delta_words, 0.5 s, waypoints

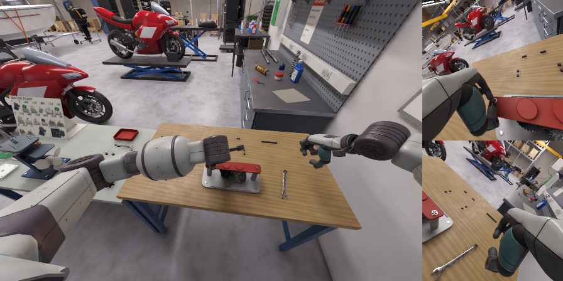R 426 491 386, 1 100 0, -14 0 99, 13, tips 24 34 133, 26 82 136, 8 54 93. L -13 557 416, 0 100 0, 44 0 -90, 7, tips 23 -37 133, 27 -74 135, 9 -56 78. Base. Camera 670, 0 70 72, 100 0 0

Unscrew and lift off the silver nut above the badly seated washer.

R right 0 open 1t500500500i501501500m500500500 L right 1 away 2 cw 28 close 2t501498500i500497500m499501514 B500500500
